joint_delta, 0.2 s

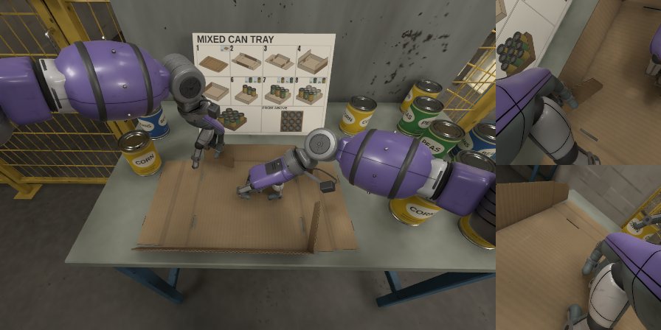R joints 79 38 -81 89 105 -49 -62, 444 -23 854, -1 16 -99, -9 98 16, 29, tips 16 17 107, 16 77 107, 6 44 74, -10 40 66. L joints 109 31 -103 84 86 -66 23, 523 114 925, -39 23 -89, -77 45 45, 49, tips 15 -3 124, 16 -90 125, 6 -43 74, -10 -40 66. Torso joints 467. Base. Head 1 50. Camera 145 1 1351, 64 1 -77, 1 -100 0

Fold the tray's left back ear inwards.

R491497503488509499483502t501497500i500500500m500500500r500500500 L500500500498500501498501t500500500i500499500m500500500r500500500
